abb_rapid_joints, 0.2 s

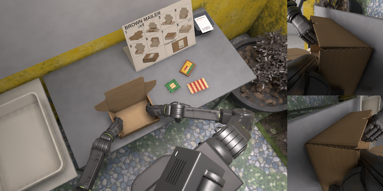R joints -3 46 -35 116 17 -37 -39, 431 -185 811, 63 -25 -74, 26 96 -11, 4, tips 9 33 102, 15 49 103, 3 49 105, -10 49 102, -23 47 91. L joints 33 38 -68 100 49 -27 -61, 482 36 823, 66 -12 -74, 18 98 0, 16, tips 13 -31 103, 17 -61 105, 3 -58 106, -11 -56 102, -24 -55 92. Torso joints 781. Base. Camera 145 100 2050, 28 -22 -93, -62 -78 0
T_ROB_R: MoveAbsJ [-2.9,45.9,-35.5,116.3,16.6,-36.9,-38.8], vmax, fine, tool0;
T_ROB_R: g_MoveTo 3.7;
T_ROB_R: Set_thumb [8.5,32.8,102.2];
T_ROB_R: Set_index [15.5,49.1,103.1];
T_ROB_R: Set_middle [3.1,49.1,104.7];
T_ROB_R: Set_ring [-10.4,48.6,102.0];
T_ROB_R: Set_little [-22.7,47.5,91.0];
T_ROB_L: MoveAbsJ [32.7,38.0,-67.8,99.9,48.7,-27.3,-61.3], vmax, fine, tool0;
T_ROB_L: g_MoveTo 16.0;
T_ROB_L: Set_thumb [13.0,-31.0,102.9];
T_ROB_L: Set_index [17.4,-60.8,105.2];
T_ROB_L: Set_middle [2.9,-58.5,105.9];
T_ROB_L: Set_ring [-10.7,-56.0,101.6];
T_ROB_L: Set_little [-23.6,-55.0,91.9];
Set_torso [780.8];
Set_base [0.0,0.0,0.0];

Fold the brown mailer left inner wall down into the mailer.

T_ROB_R: MoveAbsJ [-2.9,45.7,-35.4,116.0,16.3,-36.9,-38.7], vmax, fine, tool0;
T_ROB_R: g_MoveTo 0.0;
T_ROB_R: Set_thumb [17.9,67.7,79.1];
T_ROB_R: Set_index [16.7,33.4,95.7];
T_ROB_R: Set_middle [3.8,37.7,99.6];
T_ROB_R: Set_ring [-9.9,44.1,100.6];
T_ROB_R: Set_little [-22.6,46.8,90.8];
T_ROB_L: MoveAbsJ [32.7,38.1,-67.6,100.1,48.6,-27.5,-61.1], vmax, fine, tool0;
T_ROB_L: g_MoveTo 1.4;
T_ROB_L: Set_thumb [16.0,-56.0,89.9];
T_ROB_L: Set_index [17.4,-43.8,100.2];
T_ROB_L: Set_middle [3.6,-45.7,101.0];
T_ROB_L: Set_ring [-10.6,-54.1,101.0];
T_ROB_L: Set_little [-23.6,-54.8,91.9];
Set_base [-0.1,-0.1,0.0];
